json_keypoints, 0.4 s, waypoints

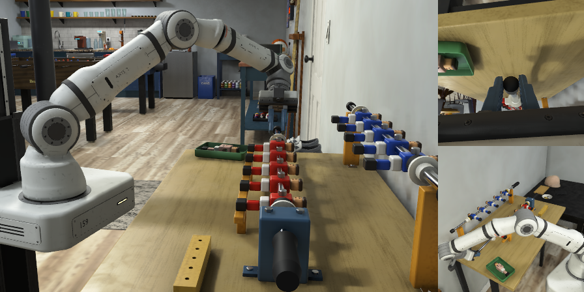R 496 412 76, 17 -68 -71, 97 24 0, 22. Camera 815 -848 331, -36 91 -23, 93 37 0
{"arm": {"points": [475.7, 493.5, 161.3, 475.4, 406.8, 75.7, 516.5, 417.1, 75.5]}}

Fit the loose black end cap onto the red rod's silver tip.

{"arm": {"points": [480.6, 476.7, 160.9, 491.1, 392.7, 75.3, 510.5, 397.6, 75.2]}}
